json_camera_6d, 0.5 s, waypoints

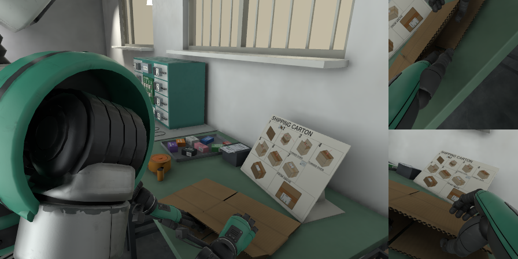R 117 302 762, 18 49 85, 57 -76 32, 48, tips 15 15 124, 21 78 125, 4 78 125, -12 79 122, -27 81 109. L -68 350 823, 6 94 32, -97 13 -18, 29, tips 56 -104 75, 26 -143 97, 5 -153 102, -18 -144 97, -40 -123 85. Base. Camera 574, 1 -95 -31
{"right": {"position": [0.117, 0.302, 0.762], "rotation": [-0.806, -0.427, 0.411, 0.566, -0.760, 0.320], "gripper": 0.048, "thumb": [0.015, 0.015, 0.124], "index": [0.021, 0.078, 0.125], "middle": [0.004, 0.078, 0.125], "ring": [-0.012, 0.079, 0.122], "little": [-0.027, 0.081, 0.109]}, "left": {"position": [-0.068, 0.350, 0.823], "rotation": [0.214, 0.303, -0.929, -0.975, 0.129, -0.183], "gripper": 0.029, "thumb": [0.056, -0.104, 0.075], "index": [0.026, -0.143, 0.097], "middle": [0.005, -0.153, 0.102], "ring": [-0.018, -0.144, 0.097], "little": [-0.040, -0.123, 0.085]}, "base": [0.000, 0.000, 0.000]}

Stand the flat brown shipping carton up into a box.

{"right": {"position": [0.117, 0.302, 0.762], "rotation": [-0.805, -0.427, 0.412, 0.566, -0.760, 0.320], "gripper": 0.041, "thumb": [0.015, 0.017, 0.124], "index": [0.021, 0.073, 0.125], "middle": [0.004, 0.073, 0.125], "ring": [-0.012, 0.074, 0.122], "little": [-0.027, 0.076, 0.109]}, "left": {"position": [-0.071, 0.356, 0.823], "rotation": [0.226, 0.299, -0.927, -0.973, 0.105, -0.204], "gripper": 0.014, "thumb": [0.056, -0.104, 0.075], "index": [0.026, -0.143, 0.098], "middle": [0.007, -0.141, 0.114], "ring": [-0.018, -0.148, 0.094], "little": [-0.040, -0.122, 0.085]}, "base": [0.000, 0.001, -0.001]}
